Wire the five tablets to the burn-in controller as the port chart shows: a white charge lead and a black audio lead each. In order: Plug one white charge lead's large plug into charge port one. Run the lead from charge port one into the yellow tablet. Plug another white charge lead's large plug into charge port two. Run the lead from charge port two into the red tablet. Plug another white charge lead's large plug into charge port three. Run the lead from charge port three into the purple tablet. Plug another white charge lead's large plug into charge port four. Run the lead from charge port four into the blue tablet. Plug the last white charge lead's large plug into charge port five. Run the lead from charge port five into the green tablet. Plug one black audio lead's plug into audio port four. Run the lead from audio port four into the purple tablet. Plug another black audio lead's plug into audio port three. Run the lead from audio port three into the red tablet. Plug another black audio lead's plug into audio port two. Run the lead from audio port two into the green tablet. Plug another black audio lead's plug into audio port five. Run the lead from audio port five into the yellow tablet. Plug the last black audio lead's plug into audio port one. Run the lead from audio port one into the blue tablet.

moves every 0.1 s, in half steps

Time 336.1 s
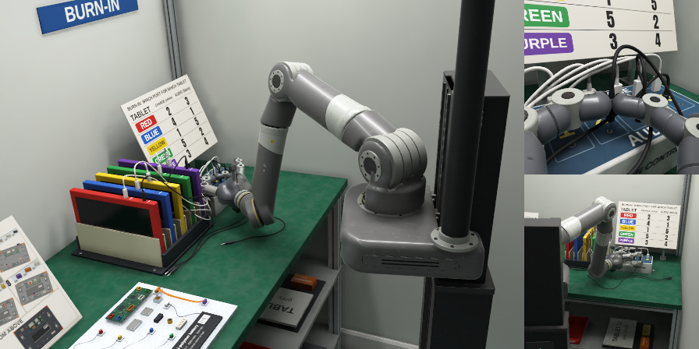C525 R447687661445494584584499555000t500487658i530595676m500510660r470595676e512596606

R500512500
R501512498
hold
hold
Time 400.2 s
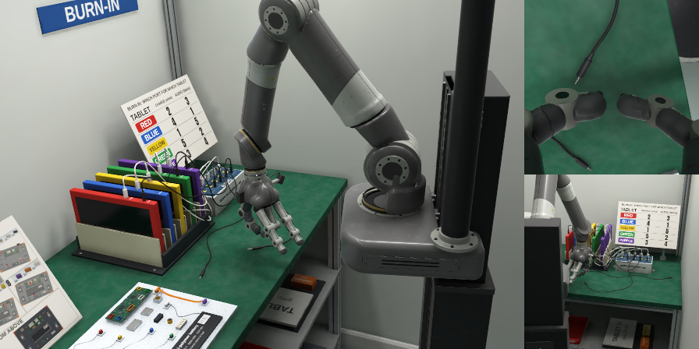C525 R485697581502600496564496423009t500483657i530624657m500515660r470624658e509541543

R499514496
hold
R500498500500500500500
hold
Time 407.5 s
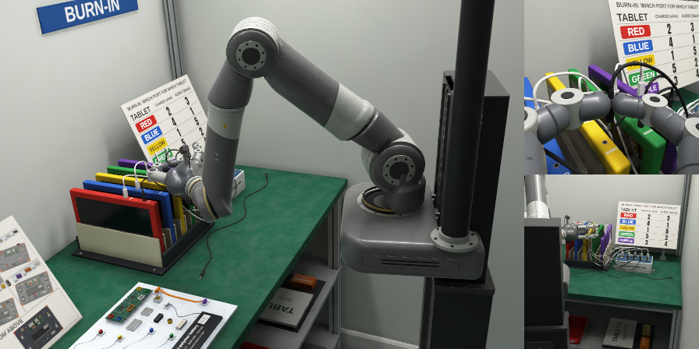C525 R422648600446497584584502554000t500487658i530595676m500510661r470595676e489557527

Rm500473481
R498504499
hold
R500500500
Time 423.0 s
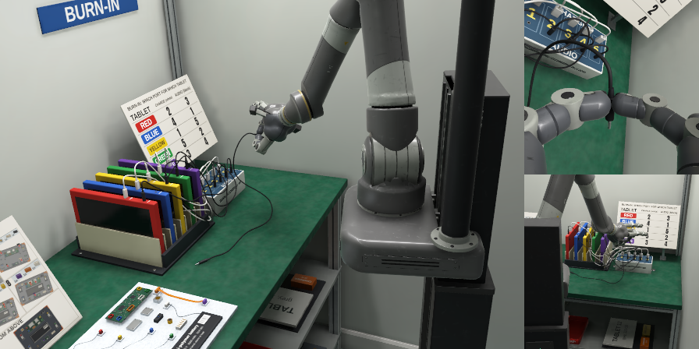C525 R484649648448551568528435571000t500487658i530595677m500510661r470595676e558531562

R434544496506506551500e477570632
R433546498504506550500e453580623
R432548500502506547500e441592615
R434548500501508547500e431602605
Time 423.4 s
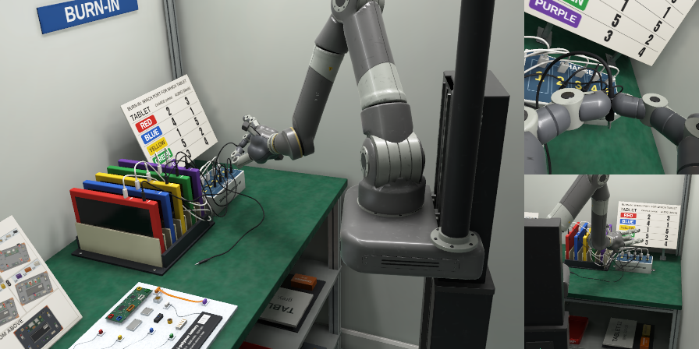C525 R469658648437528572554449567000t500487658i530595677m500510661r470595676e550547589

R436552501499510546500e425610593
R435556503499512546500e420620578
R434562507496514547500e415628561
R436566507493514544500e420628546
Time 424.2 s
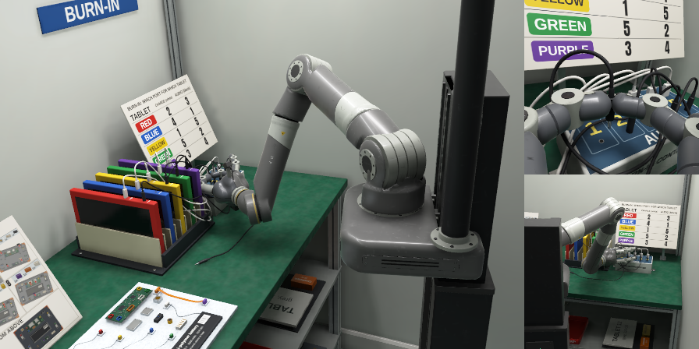C525 R444682652444497583583496556000t500487658i530595677m500511661r470595676e524596613

R490518503498502506500
hold
R500500500500500500500
hold
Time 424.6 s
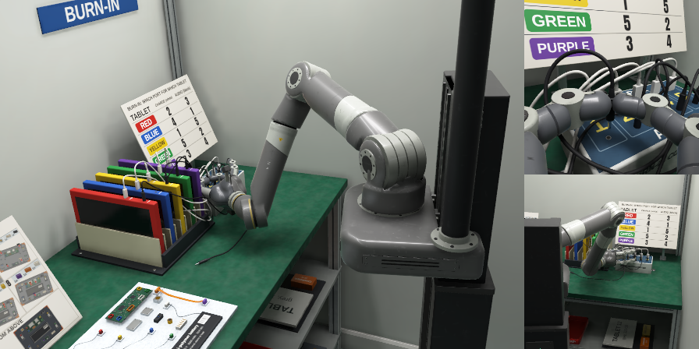C525 R443684652445496583584499555000t500487658i530595677m500511661r470595676e523600614

hold
R501506496
R502510494501500498500
R501510496
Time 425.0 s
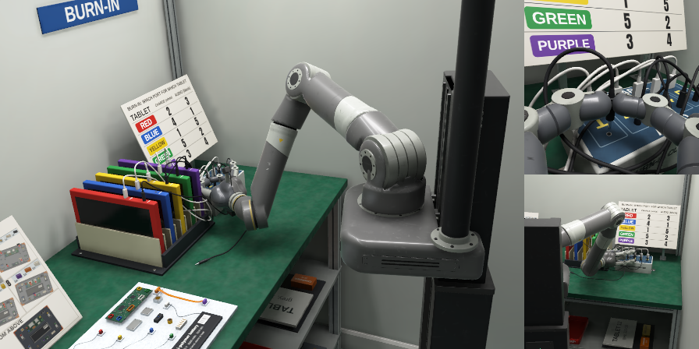C525 R444685651445496583583498555000t500487658i530595677m500511661r470595676e523600614

R501508498
R500508500
R497510501
R498514499
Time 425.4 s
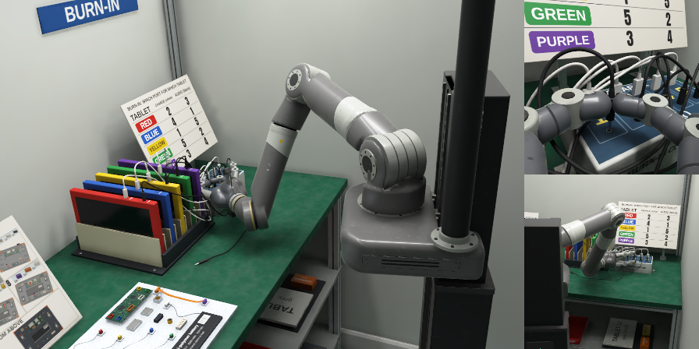C525 R443686652445497583583499555000t500487658i530595677m500511661r470595676e523601614

R501516498
R501512498
hold
hold
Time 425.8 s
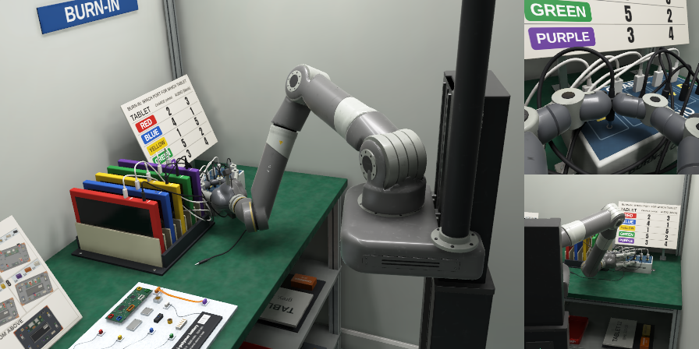C525 R443688652445498583583499555000t500487658i530595677m500511661r470595676e523602614

R501498498
R501490498
R499490497
R499494497
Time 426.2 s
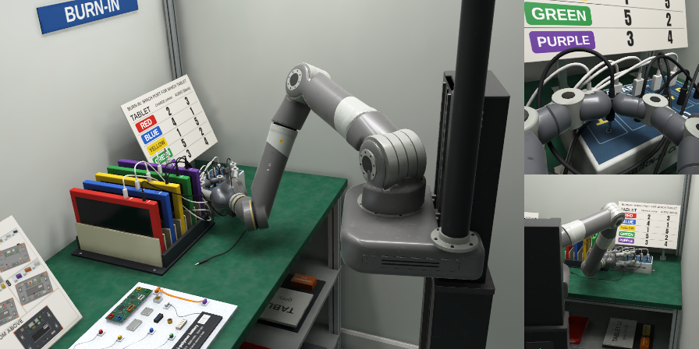C525 R444686652445497583583498555000t500487658i530595677m500511661r470595676e523601614

hold
hold
R501502498
hold
R501506498
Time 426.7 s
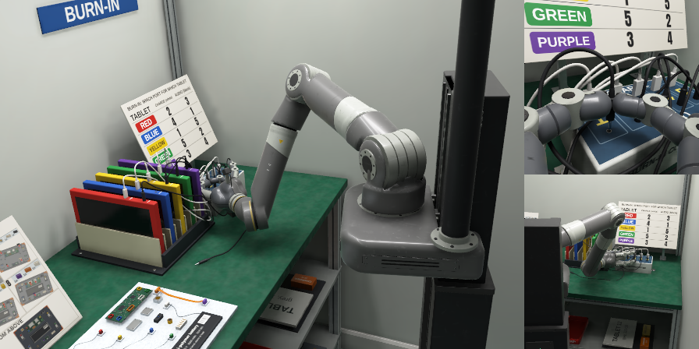C525 R443686651445497583583498555000t500487658i530595677m500511661r470595676e523601614

R501508498
R498512499
R498514499
R499512497
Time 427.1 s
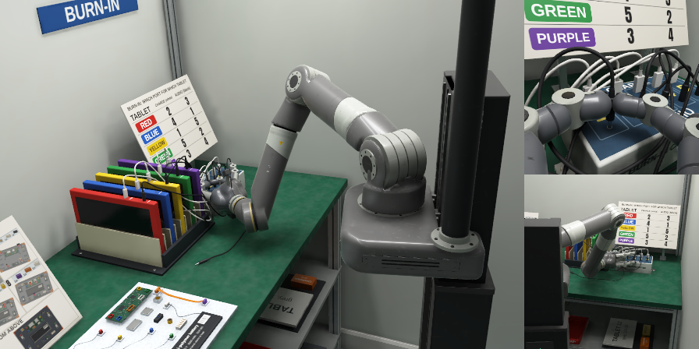C525 R443688652445497583583499555000t500487658i530595677m500511661r470595676e523602614

hold
hold
hold
R501514498
R501522498
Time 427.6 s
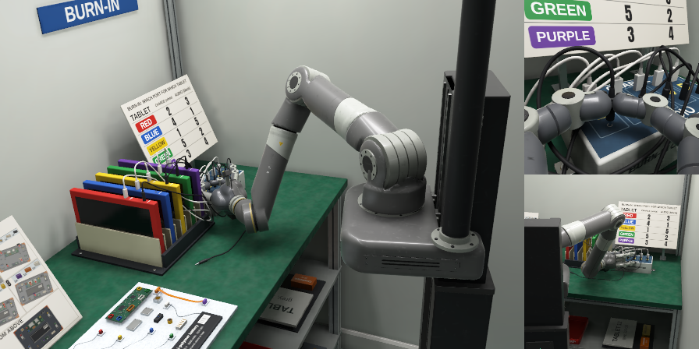C525 R443689652445497583583499555000t500487659i530595677m500511661r470595676e523603614

R501526498
R501524496
R501524498
R501524498
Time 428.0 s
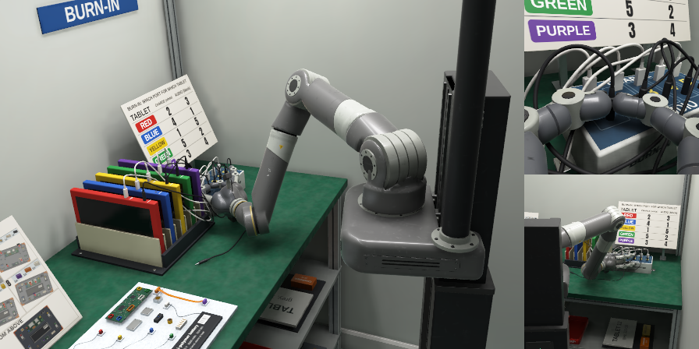C525 R443690652444497583583499556000t500487659i530595677m500511661r470596676e523605614

R501512498
R501506498
hold
hold
R501502498t500516489i500503498m500475482r500501499
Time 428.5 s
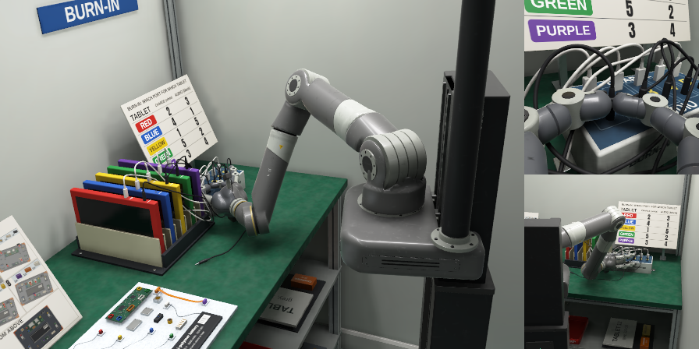C525 R443690652444497583583499556000t500487659i530595677m500511661r470596676e523605614

Rt500508494i500514492m500485490r500506497
R501500498t500499498i500520489m500499497r500516491
R501498498t500496499i500522487m500504499r500522487
Rt500496499i500517488
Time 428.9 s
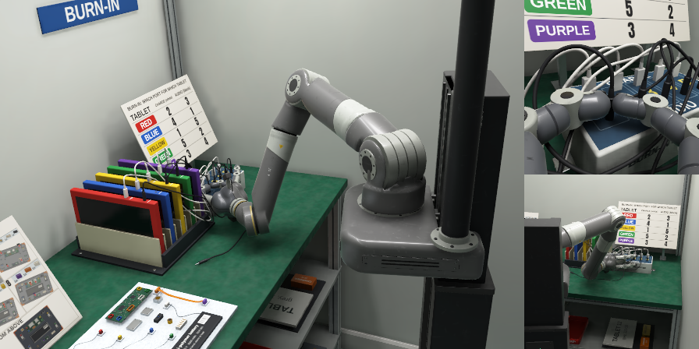C525 R444690652444497583583499556001t500486658i530611668m500511660r470605671e523605614

R501496496t500496500i500508493m500505500r500514490
R505492493t500496500i500505496m500502500r500509493
R510488489i500504496
R519482483
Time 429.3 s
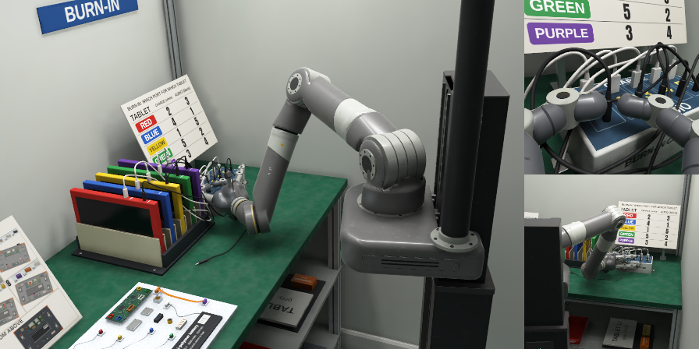C525 R445689651445497583583498555008t500483657i530622659m500515660r470624658e524604615

R529474478497500501500
R534472480488498504500
R539474484476496507500e534436495
R559480495463496508500e547408487
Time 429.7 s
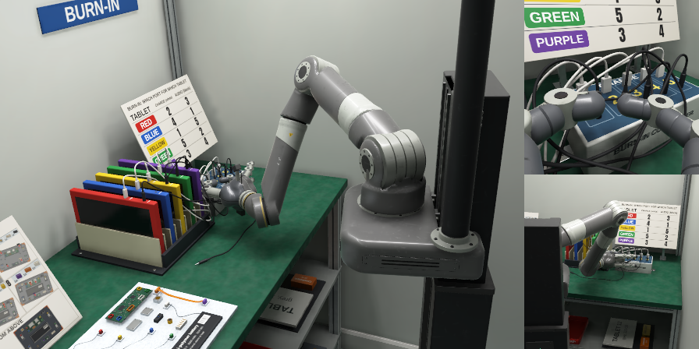C525 R452683647444503583583505556010t500482658i530624657m500515660r470624658e530594615

R575484499453496507500t500501500
R579490498451496502500
R575496497450498497500t500502500
R568500494449500495500
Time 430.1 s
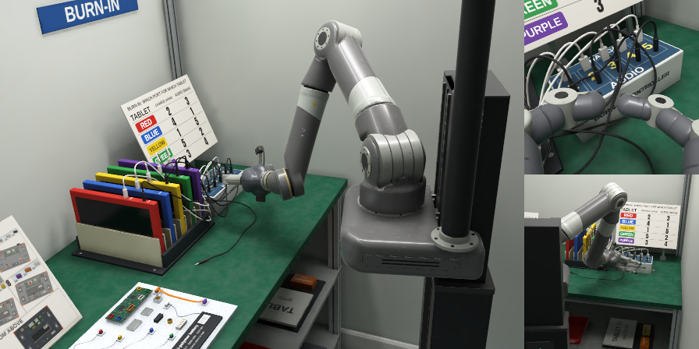C525 R469682646442530575581528552009t500482658i530625657m500515660r470624658e544570608

R560500491453502490500
R556500490453504488500
R548504485454506486500
R541504478453510482500
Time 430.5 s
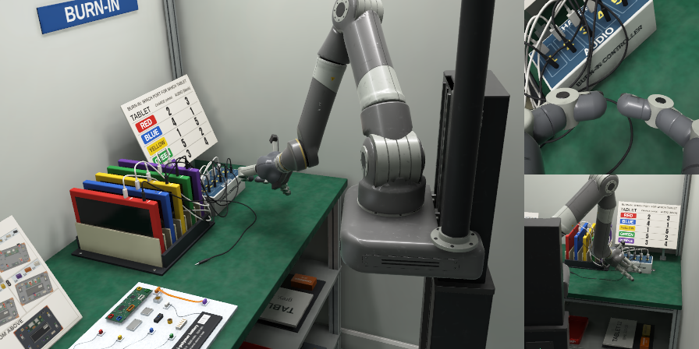C525 R481683643447558561585538537008t500483658i530625657m500515660r470624658e554551594

R534504476453512482500
R523504472457514483500
R515506469462516482500
R507504468465516484500
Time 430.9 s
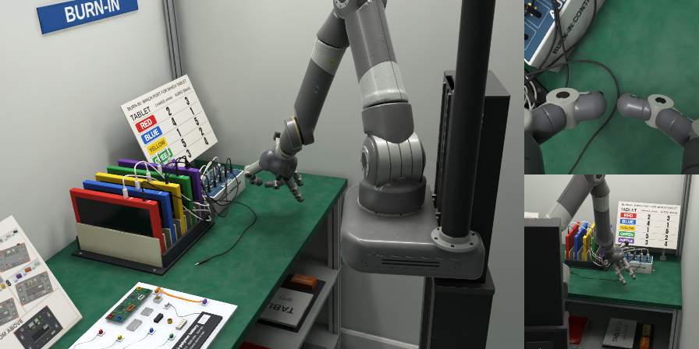C525 R488685637460579546591536518008t500483658i530625657m500515660r470624658e551541581

R499502472473514486500
R495502479482512492500
R492502480486512493500
R492504480486512491500
